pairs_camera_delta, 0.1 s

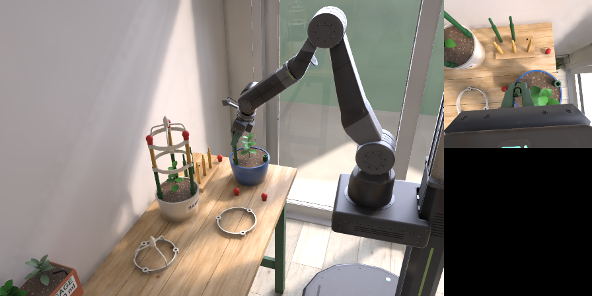R 50 -25 1554, -28 75 61, 36 -51 78, 13. Base. Camera 988, -7 -85 -52

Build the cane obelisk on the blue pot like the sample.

position x=+0 y=+0 z=+0 rotation rx=-0.2 ry=+0.3 rz=-0.4 grip=+29 | base forward=+0 left=+0 turn_left=+0.0
